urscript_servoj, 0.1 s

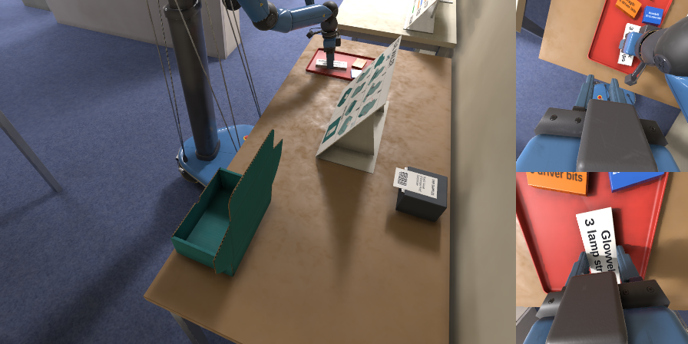R joints -44 27 61 -9 -79 46, 496 136 823, 21 -1 -98, -3 -100 0, 52. L joints 9 -14 145 6 -109 -6, 375 240 1011, 38 -4 -92, -2 -100 4, 30. Torso joints 736. Base. Camera 424 -1201 1547, -13 64 -75, 98 20 0
servoj([-0.7623, 0.4662, 1.0599, -0.1508, -1.3809, 0.8050]) # right
rq_move(115) # right
servoj([0.1559, -0.2474, 2.5234, 0.1038, -1.8941, -0.1122]) # left
rq_move(173) # left
set_torso([0.736])
set_base([0.000, 0.000, 0.0000])

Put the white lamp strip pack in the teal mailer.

servoj([-0.7626, 0.4556, 1.1461, -0.1492, -1.4554, 0.7939]) # right
rq_move(141) # right
servoj([0.1555, -0.2485, 2.5249, 0.1036, -1.8941, -0.1119]) # left
set_base([0.000, 0.000, 0.0001])
